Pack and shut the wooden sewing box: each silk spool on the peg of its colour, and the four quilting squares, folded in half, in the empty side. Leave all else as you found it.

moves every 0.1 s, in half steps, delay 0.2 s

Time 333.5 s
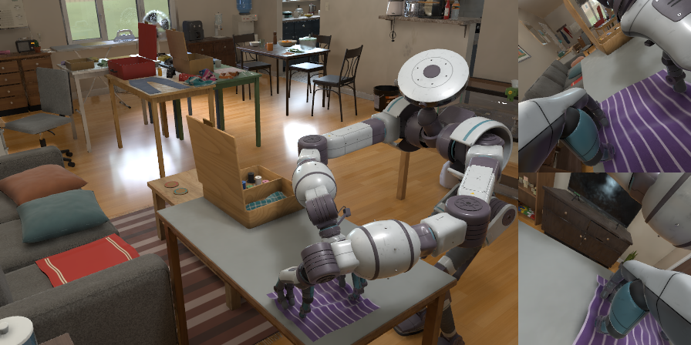C524 R561725536500600500549500413039t521529653i530588655m506589654e547667669 L520727515500600501559501419037t521470653i530413654m506413654e637666527

Rt500503500i500496500m500499500 Lt500499500i500504499m500502500
Rt500499500i500500501m500499500 Lt500501500i500502500m500499500
Rt500501501i500499501m500495500 Lt500497500i500504500m500501500
Rt500504499i500498499m500497499 Lt500501500i500499500
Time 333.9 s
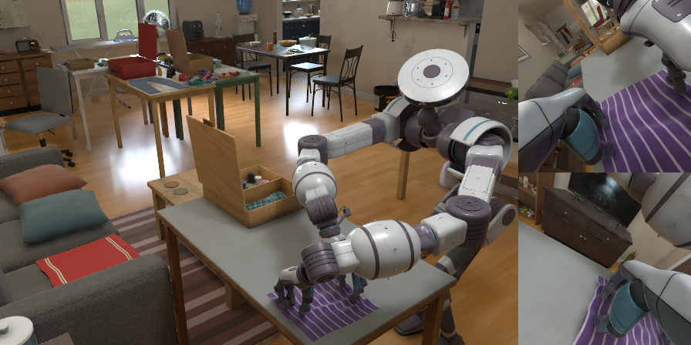C524 R561725536500600500549500413035t521531653i530584654m506588655e547667669 L520727515500600501559501419031t522466652i530416654m506414654e637666527

Rt500500501i500499500m500499500 Lt500499500i500501500m500501500
Rt500501500m500499500 Lt500494499i500504499m500502499
Rt500499500 L498502501t500501500i500501500m500502500
R500504500m500498500 L498504501t500499500m500501500
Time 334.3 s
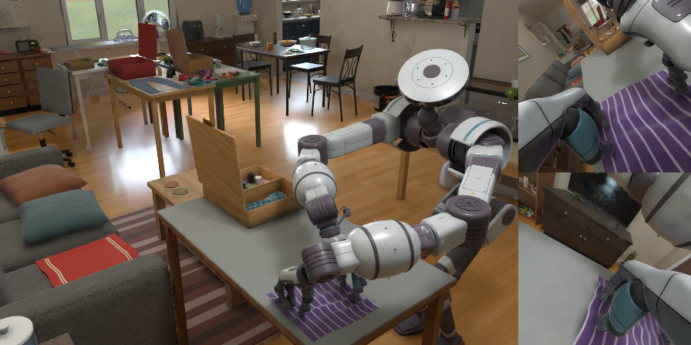C524 R561725536500600500549500413029t522534653i530582654m506585654e547667669 L520727515500600501559501419031t521467653i530417654m506415654e637666527

R500508500 L498508501t500504501i500497501m500501501
R500512500 L500510500
R501510497 L500510500
R500510500 L500510500
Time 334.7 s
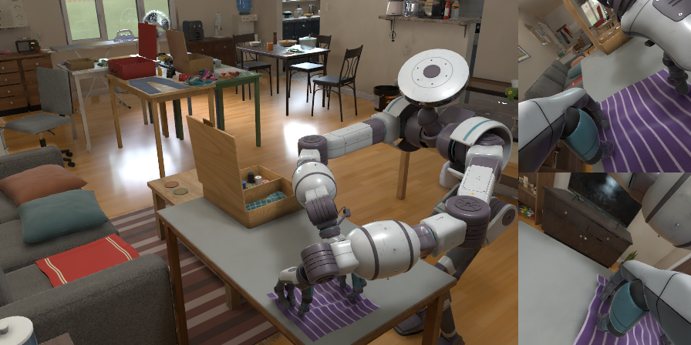C524 R561726536500600500549500413029t521533653i530583655m506583654e547667669 L520728515500600501559501419028t521465653i530418654m506416654e636666527

R500506500 L500508500
R500506500e500496500
R500506500 L500506500
hold
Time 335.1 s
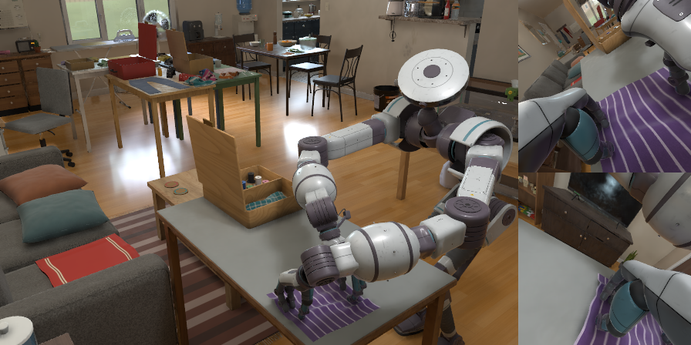C524 R561728536500600500549499413029t521533653i529583655m506583654e547668669 L520729516499600501559501419030t521467653i530417655m506417655e636667527

hold
Rt500502500i500498500m500498500 Lt500499500i500501500m500501500
Rt500505499i500495499 Lt501493499i500504499m500502499
Rt501512498i500490498m500496499 Lt501488497i500508498m500504498
Rt502517495i500487496m500495498 Lt501485496i500509497m500505498
